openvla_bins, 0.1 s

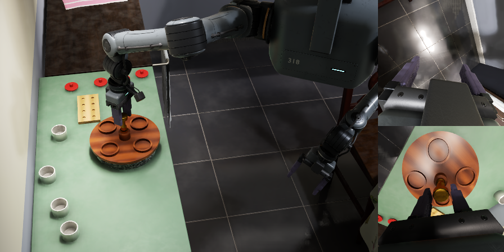R -219 -31 1787, -1 74 68, -48 59 -65, 43. L 394 193 1865, -45 73 51, -81 -57 10, 94. Base. Camera 2193, 0 -74 -68

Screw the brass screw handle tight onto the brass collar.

128 128 128 128 128 128 73 128 128 128 128 128 128 255 128 128 128
